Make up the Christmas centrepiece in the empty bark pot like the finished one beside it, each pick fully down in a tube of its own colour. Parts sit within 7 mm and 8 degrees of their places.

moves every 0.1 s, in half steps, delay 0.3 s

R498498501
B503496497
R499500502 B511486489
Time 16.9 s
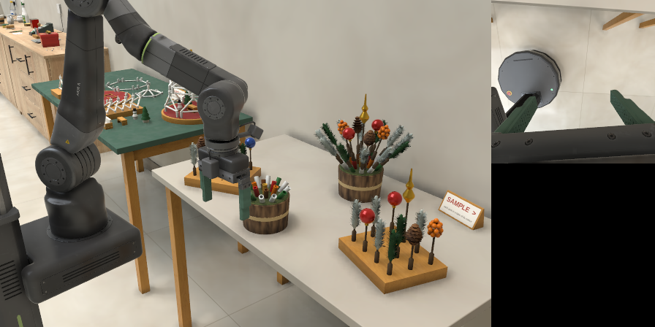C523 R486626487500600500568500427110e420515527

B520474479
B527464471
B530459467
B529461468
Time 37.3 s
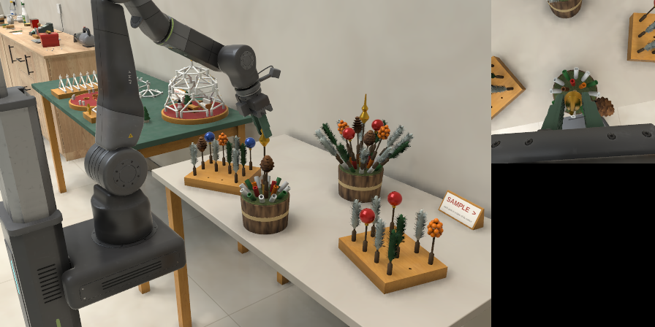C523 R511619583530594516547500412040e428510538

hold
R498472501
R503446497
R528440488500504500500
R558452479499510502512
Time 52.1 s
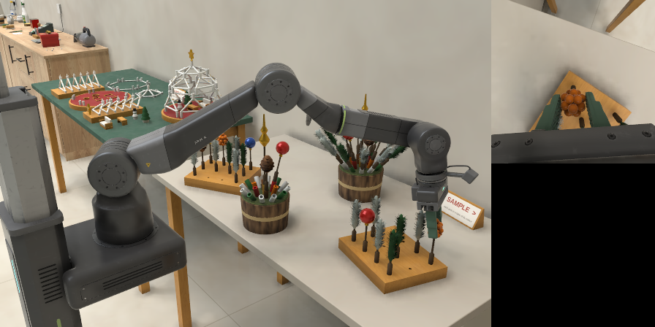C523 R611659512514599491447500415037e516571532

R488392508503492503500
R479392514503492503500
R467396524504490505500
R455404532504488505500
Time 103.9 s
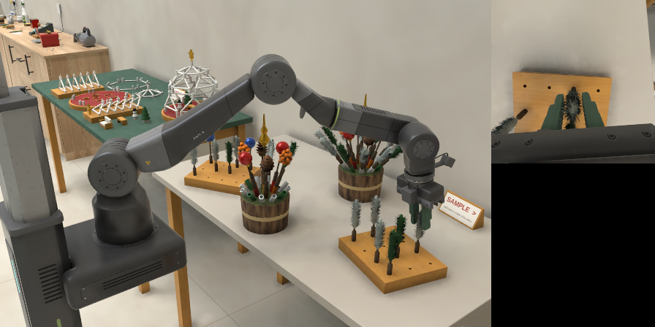C523 R607662526515599508547500412026e513567534

hold
R496470501500500500497
R496440501
R493414498506498500500
R486402496511496503500
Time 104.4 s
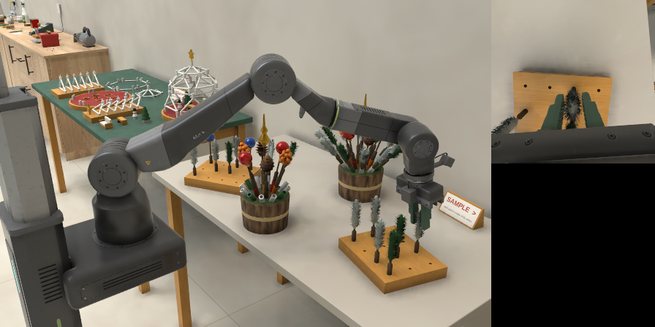C523 R607662526515599508547500412026e513566534

R472398498514494504500
R457404502516494504500
R437416506518494503500
R420430511520492503500
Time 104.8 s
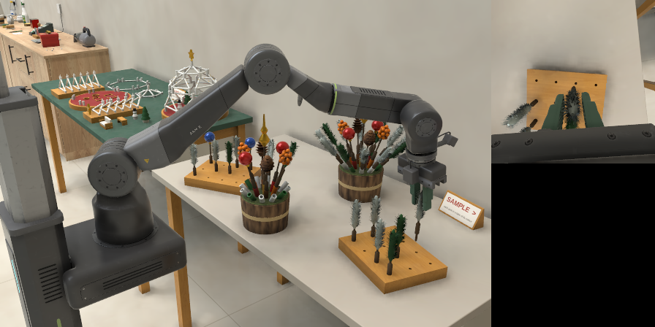C523 R605645525514598512548504412025e509559532

R409446516522492504500
R401460518523492506500
R395476520524492505500
R392488521524490505500
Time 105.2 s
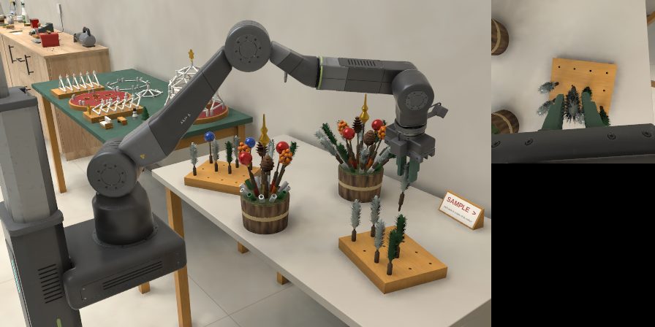C523 R593626527511596526552517416025e498544529

R392496521524490505500
R392504523523492506500
R395512524523492506500
R396516528523490506500
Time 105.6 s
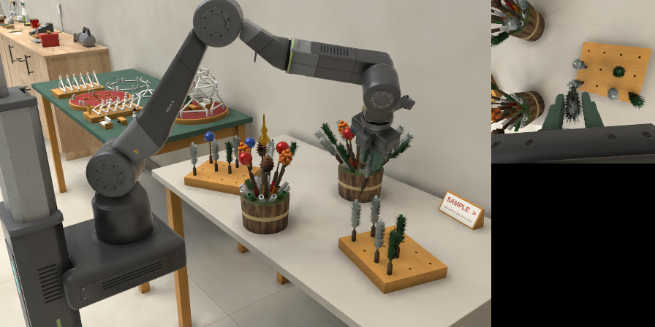C523 R570620531506590543557533424025e483531526

R398522529521492507500
R401528533518492505500
R409534537516492504500
R419536538514494504500
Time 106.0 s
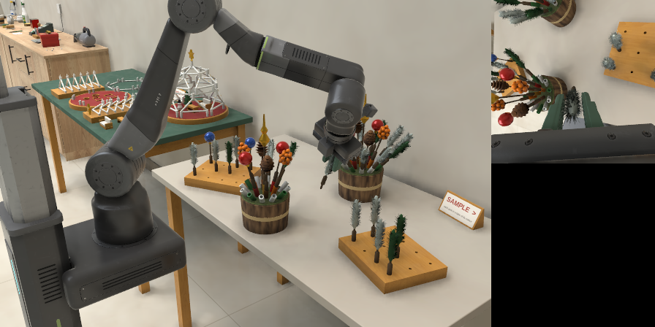C523 R547623536499581558560547435025e472524524

R443534533509496504500
R467528524506498500500
R487516512
R495504504
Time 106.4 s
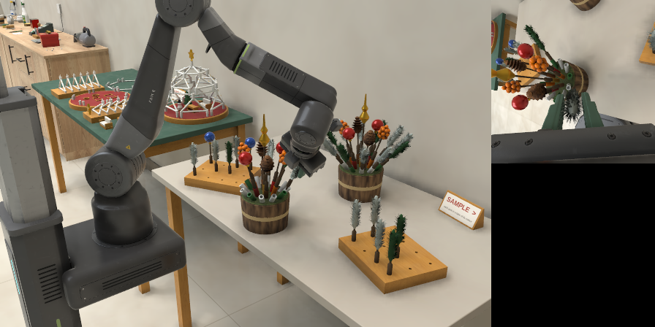C523 R526631545493572569561558446025e467521524

hold
hold
R497512511501500502500
R494526523
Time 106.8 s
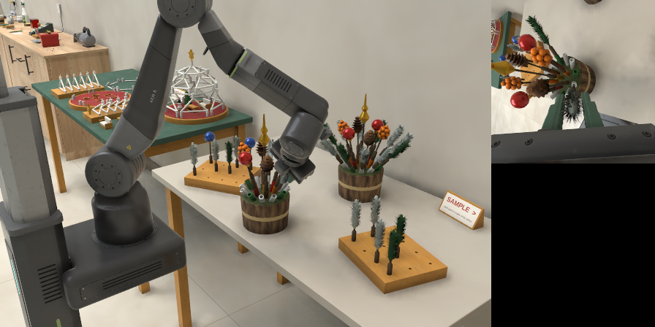C523 R523634547493571570561559447025e468522524

R490530524
R490526522
R490524522
R492524521
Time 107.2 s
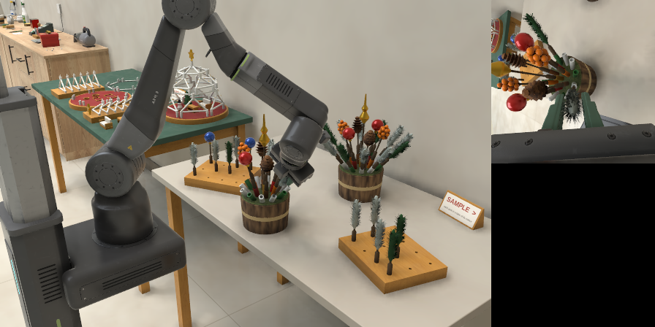C523 R522639550492571570561559447025e471523525

R493514512
hold
R497502503
R497502503498498501500
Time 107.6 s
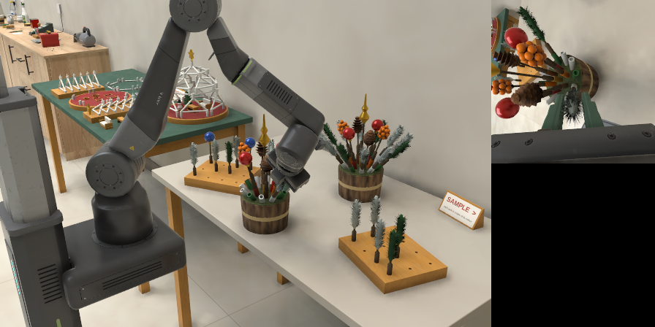C523 R521643554492571570561559447025e473524527

hold
hold
R497502503500500500523
hold
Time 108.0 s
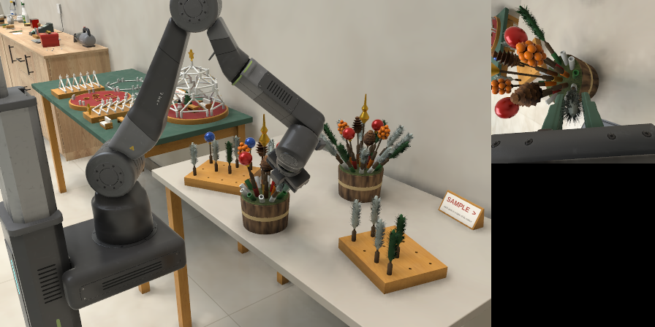C523 R521643554492571570561559447025e473525527

hold
hold
hold
hold
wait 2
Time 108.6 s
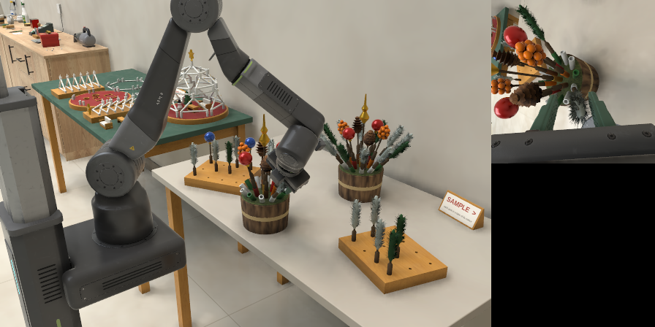C523 R521643554491571570561559448048e473525527

R504478484
R511458468
R525450451493498496500
R541452440486496494491
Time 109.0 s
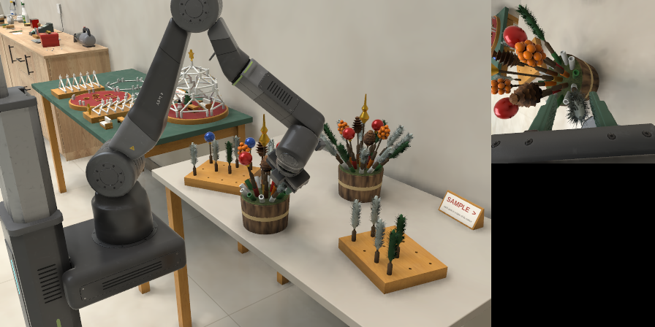C523 R521643554491571570561559448048e473525527

R556464436483492490500
R570480434480492489500
R577492436476490488500
R580498437475490486500
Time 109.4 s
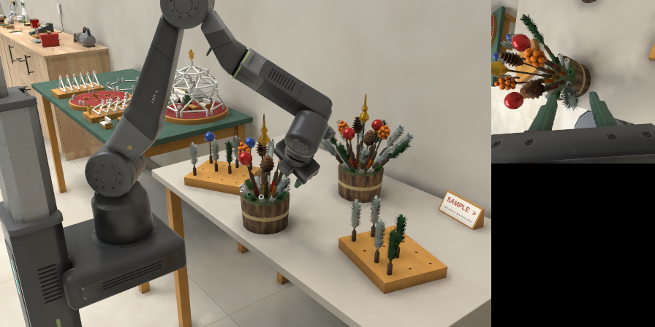C523 R527633544492575566563555445048e469522524

R580504439473490487500
R581508441473490485500
R581510443473490485500
R583514443473490485500
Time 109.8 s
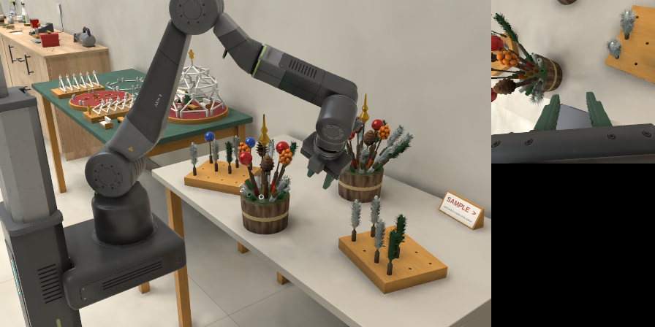C523 R547631527495587550573537442039e477527522

R584520445475490486500
R580526446475492486500
R573536450478492488500
R563542459482492488500
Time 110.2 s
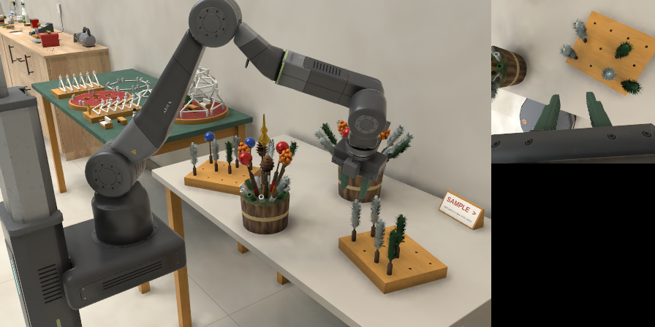C523 R563633516501594533580520443039e485533522

R540542474487496491500
R517536487492498494500
R503520497
R500506500
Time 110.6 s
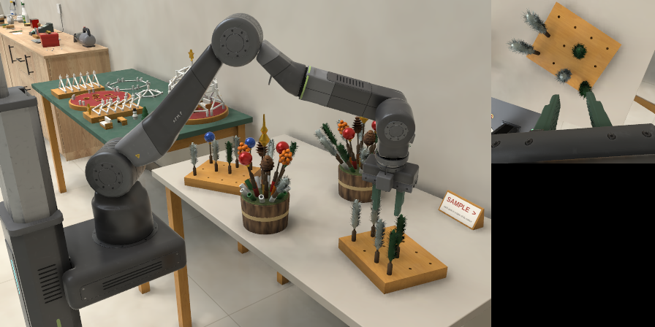C523 R580641505507598518584504446039e496543520

hold
hold
R496532501
R496564501498498501500
